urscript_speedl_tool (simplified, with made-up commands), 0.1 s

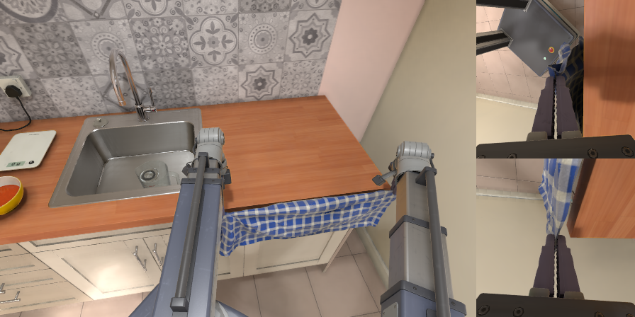R 525 684 522, 31 93 22, -21 -16 97, 3. L -52 685 442, 9 93 -36, -13 37 92, 2. Camera 1637, 0 72 70, 100 0 0

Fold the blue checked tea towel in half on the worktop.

right: speedl(in_tool([0.001, 0.001, 0.000, 0.00, 0.00, 0.00]), a=5)
right: rq_move(238)
left: speedl(in_tool([0.001, 0.000, 0.000, 0.00, 0.00, 0.00]), a=5)
left: rq_move(255)
